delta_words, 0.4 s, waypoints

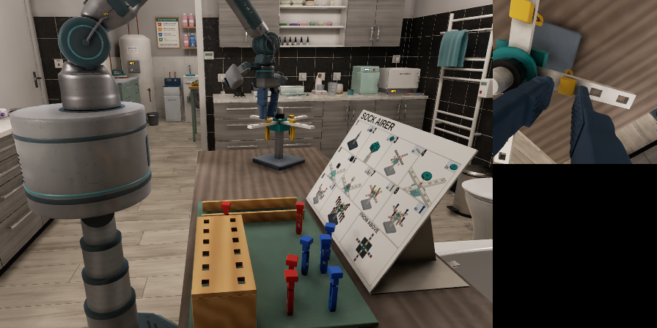R 64 215 1235, -1 100 -2, -74 -2 -67, 26. Base. Camera 413, 0 31 95, 100 1 0

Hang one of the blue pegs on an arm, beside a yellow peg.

R right 8 up 22 near 54 cw 6 tipright 1
